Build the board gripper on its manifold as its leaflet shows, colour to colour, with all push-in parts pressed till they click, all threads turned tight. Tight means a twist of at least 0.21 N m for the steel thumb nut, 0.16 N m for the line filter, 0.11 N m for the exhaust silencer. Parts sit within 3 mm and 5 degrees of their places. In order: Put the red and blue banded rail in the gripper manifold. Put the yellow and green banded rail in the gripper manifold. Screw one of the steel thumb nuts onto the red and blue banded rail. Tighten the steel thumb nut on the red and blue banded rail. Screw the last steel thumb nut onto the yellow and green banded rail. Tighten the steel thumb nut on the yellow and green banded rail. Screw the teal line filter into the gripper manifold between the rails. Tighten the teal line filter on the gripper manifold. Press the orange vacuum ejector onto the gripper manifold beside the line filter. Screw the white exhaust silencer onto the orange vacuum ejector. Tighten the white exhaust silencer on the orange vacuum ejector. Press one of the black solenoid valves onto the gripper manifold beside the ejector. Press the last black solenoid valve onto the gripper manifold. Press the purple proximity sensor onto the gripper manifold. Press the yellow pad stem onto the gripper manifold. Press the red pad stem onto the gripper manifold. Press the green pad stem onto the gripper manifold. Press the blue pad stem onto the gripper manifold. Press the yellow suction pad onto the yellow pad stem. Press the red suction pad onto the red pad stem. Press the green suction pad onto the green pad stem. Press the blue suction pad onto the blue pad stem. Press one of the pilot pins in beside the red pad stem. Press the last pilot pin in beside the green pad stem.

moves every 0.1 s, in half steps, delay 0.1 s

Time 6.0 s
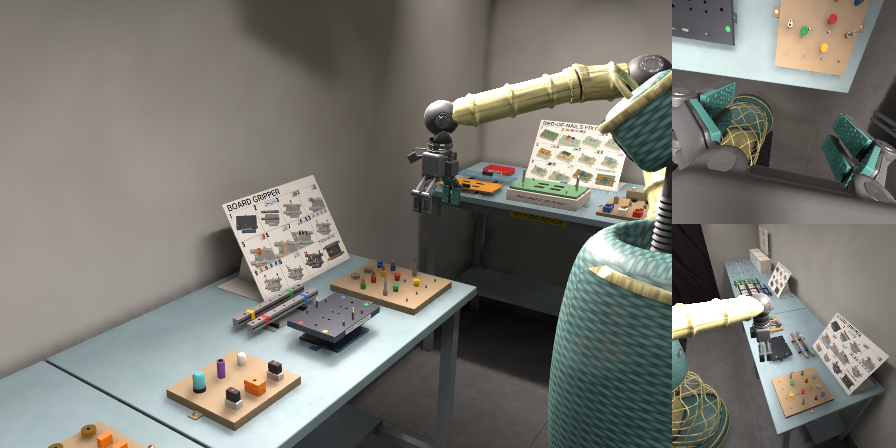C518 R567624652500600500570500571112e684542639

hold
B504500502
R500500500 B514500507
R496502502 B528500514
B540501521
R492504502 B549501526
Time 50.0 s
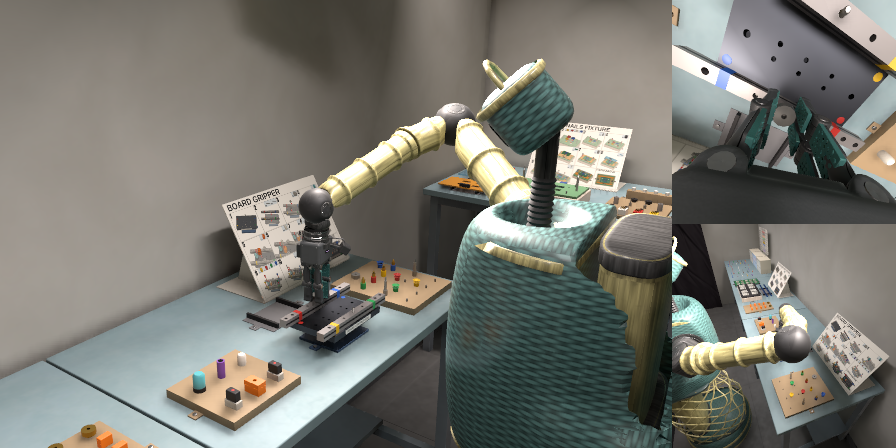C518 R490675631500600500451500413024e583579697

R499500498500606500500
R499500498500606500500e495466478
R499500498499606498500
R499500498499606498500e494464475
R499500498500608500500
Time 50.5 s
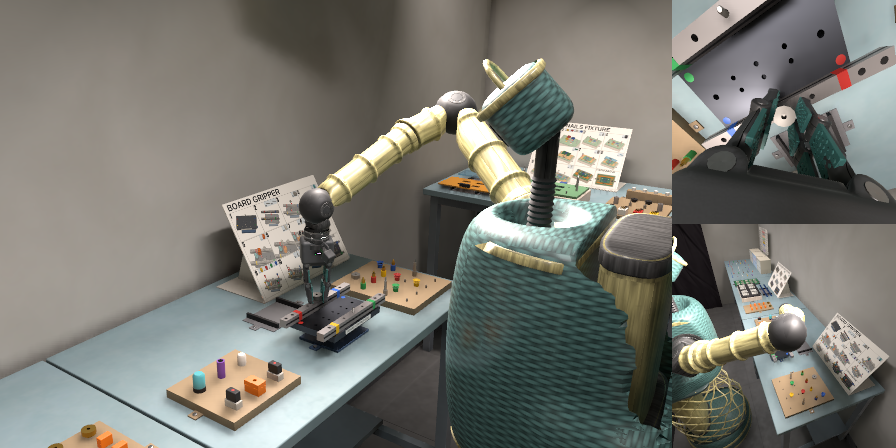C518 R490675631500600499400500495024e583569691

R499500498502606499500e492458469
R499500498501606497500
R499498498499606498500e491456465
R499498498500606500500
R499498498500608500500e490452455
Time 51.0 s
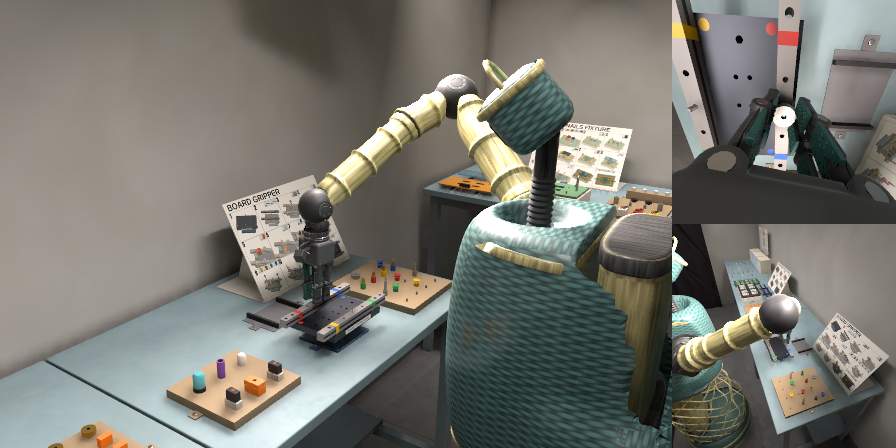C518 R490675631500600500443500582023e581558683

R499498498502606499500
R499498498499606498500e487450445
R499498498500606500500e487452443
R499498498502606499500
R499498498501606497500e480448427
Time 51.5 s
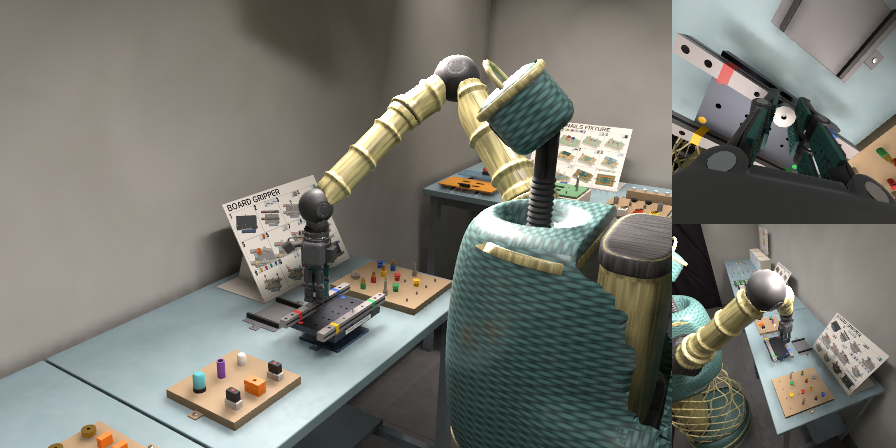C518 R490675631500600499540501592023e578544669

R499498498499608498500
R499498498500606500500e479452419
R499498498502606499500e476454415
R499498498502606499500
R499498498502606499500e474464408
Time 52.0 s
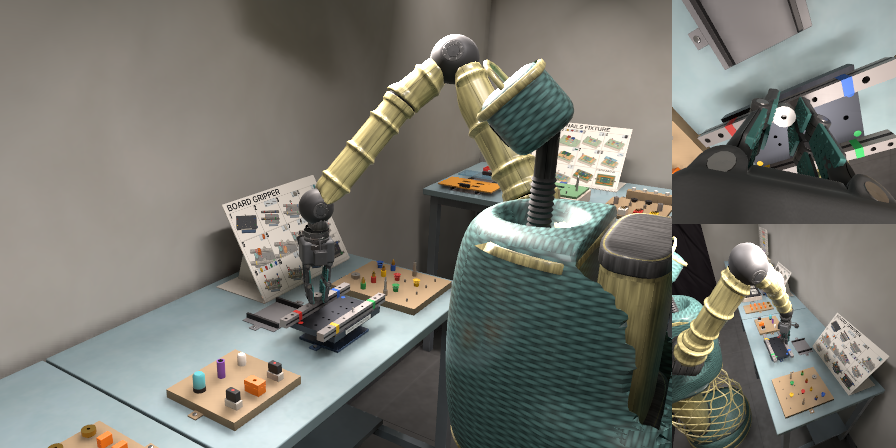C518 R490675631500600499599500514023e572531648

R499498498502606499500
R499496498501594497500
R499496498501576497500e480484435
R499496498502546499500
R499496498501518502500
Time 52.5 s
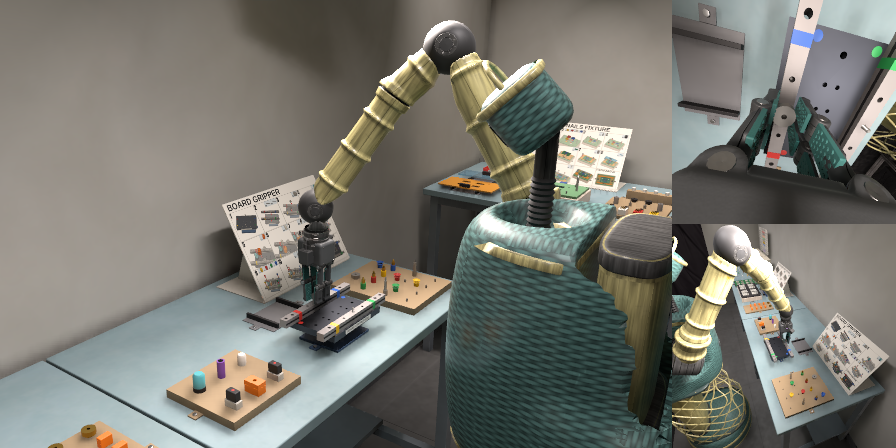C518 R490675631500600500572500431023e565524626

hold
hold
R499496498500498500512
R499496498500494500500
R502498499500476500500
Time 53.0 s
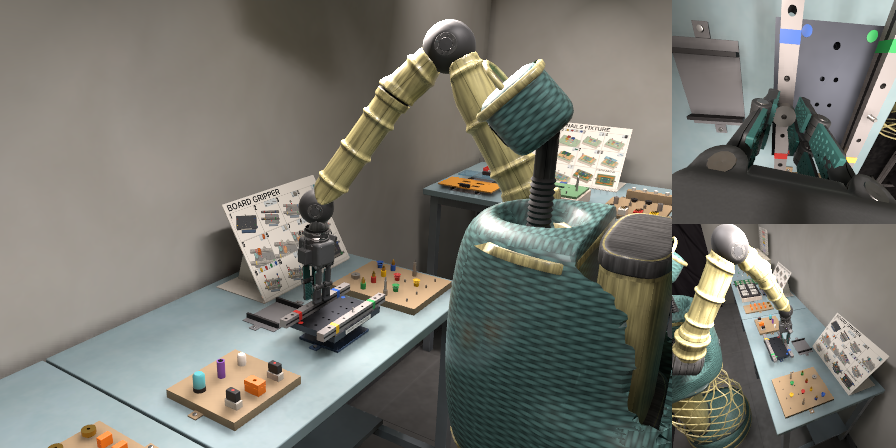C518 R490675631499600500566500425025e565523624

R502502499500454500500
R500502500500426500500e518516566
R500500500500402500500
R500500500500394500500e528532592
R500500500500394500500
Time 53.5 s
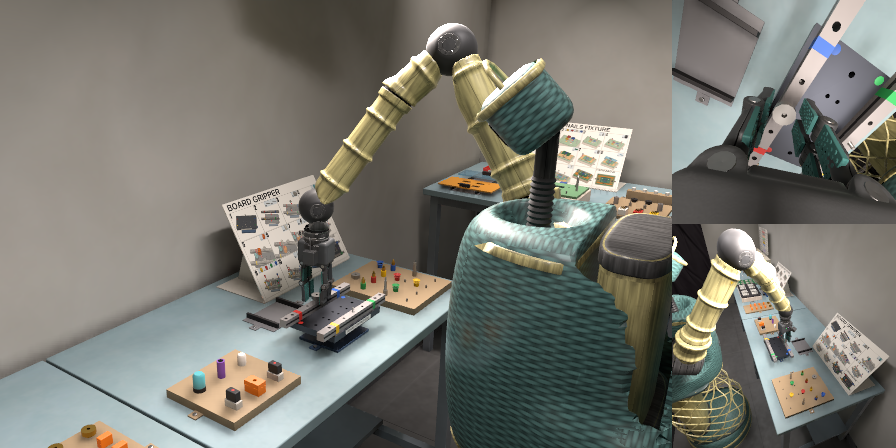C518 R490675630500600500596500470035e569526636

R500500500500394500500e525542589
R499500498500394500500
R500500500500394500500e521550581
R500500500500394500500
R500502500500394500500e517554574
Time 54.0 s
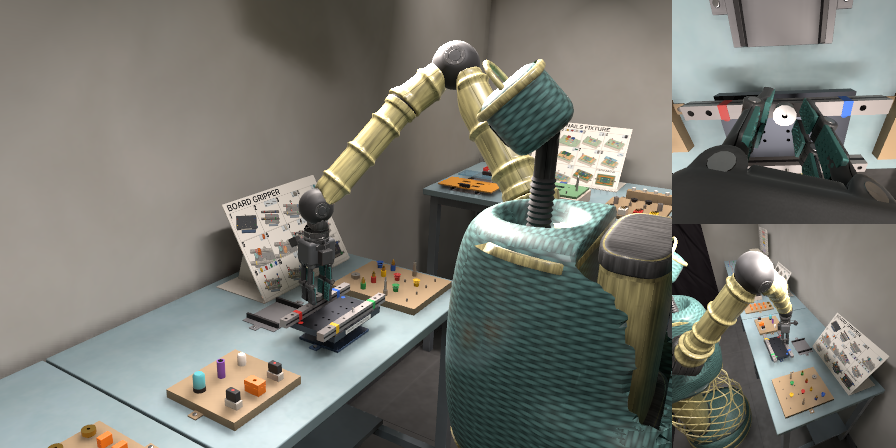C518 R490675631500600500575500566035e576538660

R499500498500396500500
R499500498500394500500e513554563
R499500498500394500500
R500502500500394500500e512554551
R499502498500394500500
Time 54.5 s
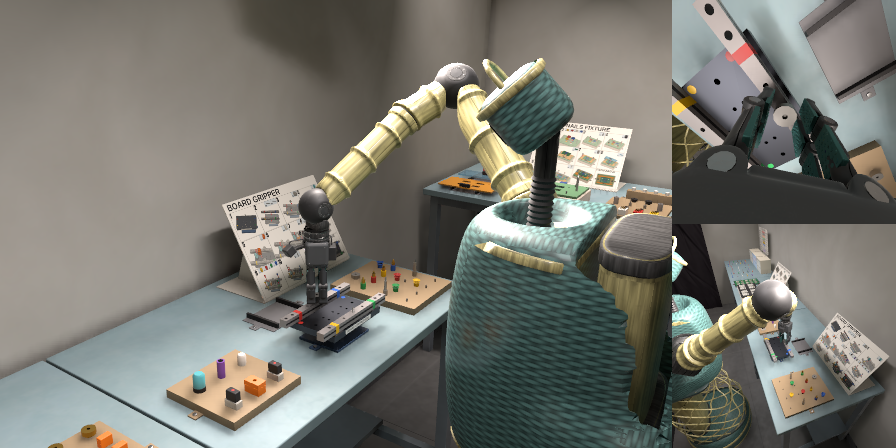C518 R490675631500600500484500599035e580552677

R499500498498394501500e509550541
R499498498500394500500
R500500500500394500500e506546534
R500502500500394500500
R500502500500394500500e505542530
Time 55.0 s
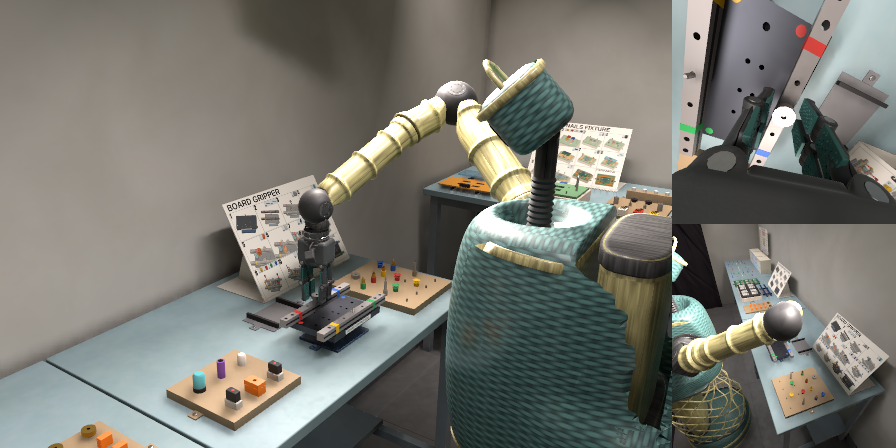C518 R490675630500600500408500539035e582565688

R499500498500392500500
R499500498500392500500e503540524
R500500500500394500500
R501500502500396500500e504534520
R500500500500398500500
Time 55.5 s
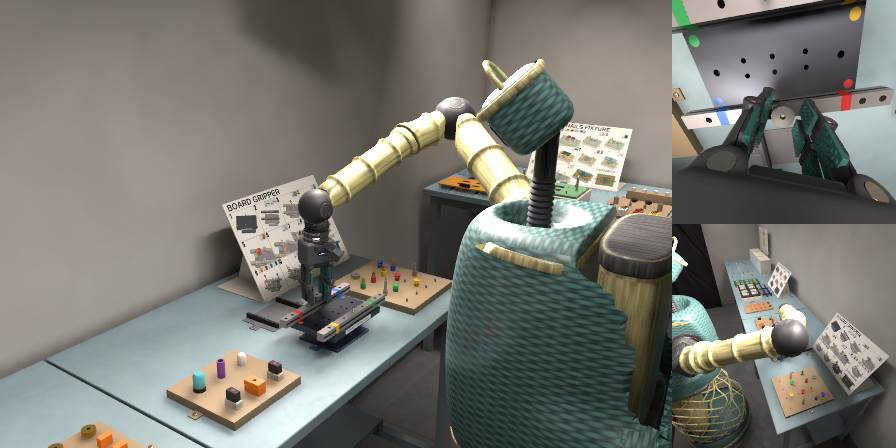C518 R490675631500600500418500442035e583576695

R499500498498400501500e503532516
R499500498500400500500
R500500500500408500500e502528514
R499500498500424500485
R499500498500454500500
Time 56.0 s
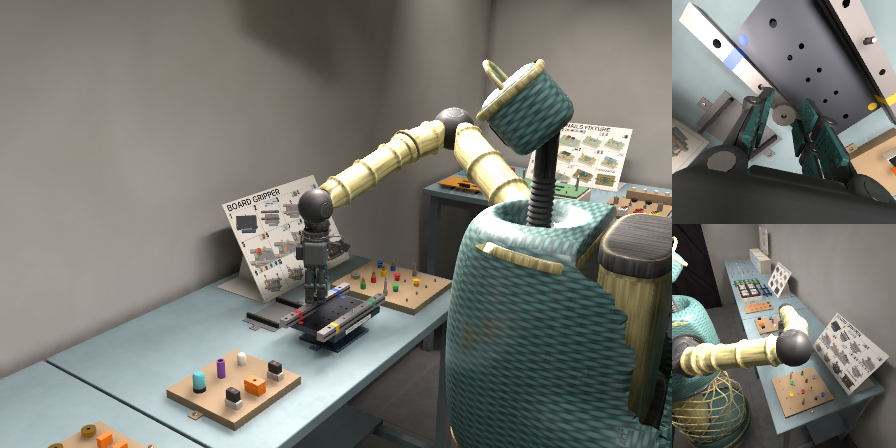C518 R490675631500600500498500400035e583584699

R499500498500482500500
R499500498
hold
hold
R499500498500524500500
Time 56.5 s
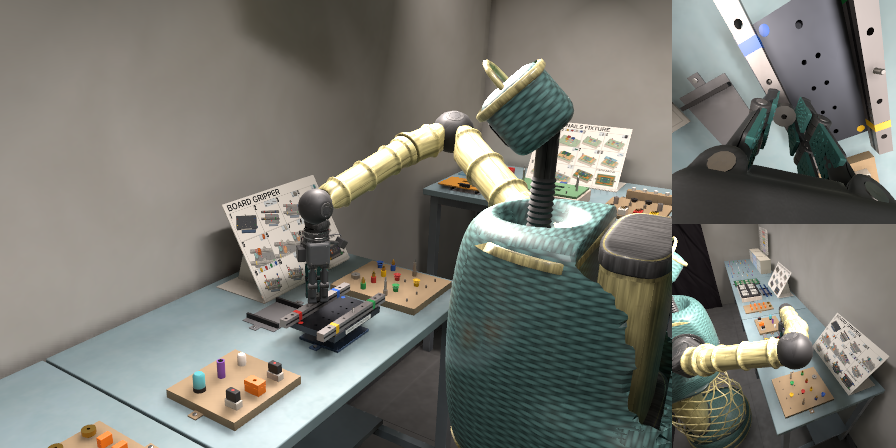C518 R490675631500600500520500402024e583585699

R499500498500550500500e499492496
R499500498500574500500
R499500498500592500500e501476489
R499500498500600500500
R499500498500602500500e498472486
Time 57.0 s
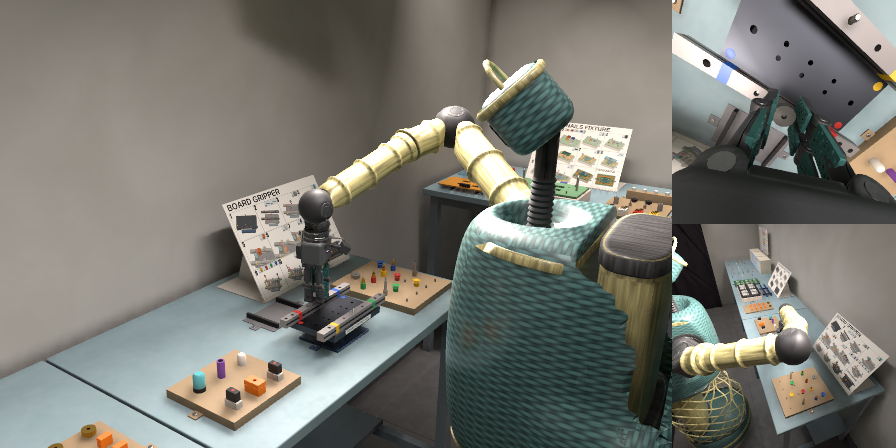C518 R490675631500600500459500409024e583581698

R499500498500602500500
R499500498500602500500e497468482
R499500498500604500500
R499500498500604500500e495466478
R499500498499606498500
